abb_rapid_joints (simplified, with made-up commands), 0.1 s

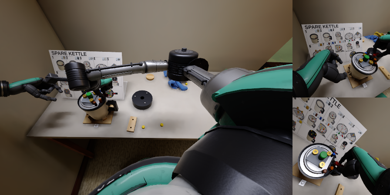R joints 77 26 -83 107 40 -107 106, 476 -47 181, 0 0 -100, 84 -55 0, 1, tips 15 36 124, 16 59 125, 7 45 63, -10 43 56, -22 42 51. L joints 75 43 -77 64 127 -59 -18, 573 141 191, -37 -53 -77, -82 57 -1, 20, tips 15 -22 125, 15 -71 125, 6 -43 74, -10 -40 66, -21 -39 60. Torso joints 316. Base. Head -32 48. Camera 91 -41 566, 52 -35 -77, -53 -85 3
T_ROB_R: MoveAbsJ [76.6,25.5,-83.2,106.5,40.0,-106.5,106.4], v10, fine, tool0;
T_ROB_R: g_MoveTo 0.6;
T_ROB_R: Set_thumb [15.1,36.4,124.2];
T_ROB_R: Set_index [16.1,58.8,125.3];
T_ROB_R: Set_middle [6.6,45.2,63.1];
T_ROB_R: Set_ring [-10.4,42.5,55.7];
T_ROB_R: Set_little [-22.1,41.9,50.9];
T_ROB_L: MoveAbsJ [74.6,43.0,-76.8,64.4,127.0,-59.0,-17.7], v10, fine, tool0;
T_ROB_L: g_MoveTo 19.9;
T_ROB_L: Set_thumb [14.6,-22.5,124.7];
T_ROB_L: Set_index [15.1,-71.4,125.4];
T_ROB_L: Set_middle [6.2,-43.5,74.0];
T_ROB_L: Set_ring [-9.8,-40.3,66.1];
T_ROB_L: Set_little [-21.0,-39.2,59.9];
Set_torso [315.8];
Set_base [0.0,0.0,0.0];
Set_head [-32.0,48.0];

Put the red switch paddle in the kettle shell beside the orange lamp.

T_ROB_R: MoveAbsJ [76.6,25.1,-83.2,106.2,39.9,-106.6,106.5], v20, fine, tool0;
T_ROB_R: g_MoveTo 0.0;
T_ROB_R: Set_thumb [17.0,52.9,118.3];
T_ROB_R: Set_index [18.6,42.8,119.4];
T_ROB_R: Set_ring [-10.7,42.8,55.4];
T_ROB_R: Set_little [-21.7,41.9,50.9];
T_ROB_L: g_MoveTo 19.8;
T_ROB_L: Set_index [14.9,-71.1,125.3];
T_ROB_L: Set_middle [6.1,-43.6,73.8];
T_ROB_L: Set_ring [-9.8,-40.2,65.5];
T_ROB_L: Set_little [-21.6,-39.2,60.3];
Set_base [0.1,0.1,0.0];
